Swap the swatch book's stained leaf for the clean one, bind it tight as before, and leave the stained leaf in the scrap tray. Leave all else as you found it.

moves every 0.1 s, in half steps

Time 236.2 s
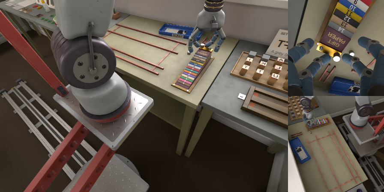C552 R556589381500600500401500513083t518451647i518550647m482520646r482481647e506454348

R512500502498414499500
R508500502498448499500
R502500501500480500500
hold
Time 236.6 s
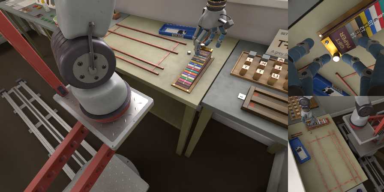C552 R559589381500600500407500464083t518451647i518550647m482520646r482481647e507454349

R500500500
Rm500496501r500504501
Rm500492497r500508497
Rm500492497r500509497
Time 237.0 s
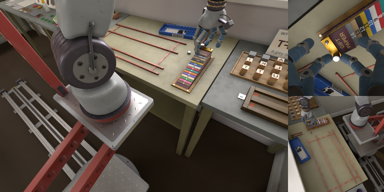C552 R558589381500600500407500464083t518451647i518550647m482515645r482486646e507454349

Rm500492497r500508497
Rm500492497r500508497
Rr500508497
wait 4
R494500499500534500500
R489500499500570500500
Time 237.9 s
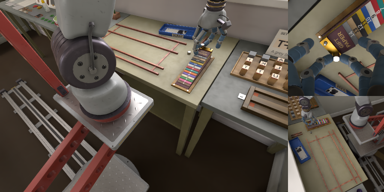C552 R558589381500600500404500472083t518451647i518550647m482514645r482487645e507454349

R485500498500598500500
R483500502500608500500
R483500506500614500500
R485500510500616500500
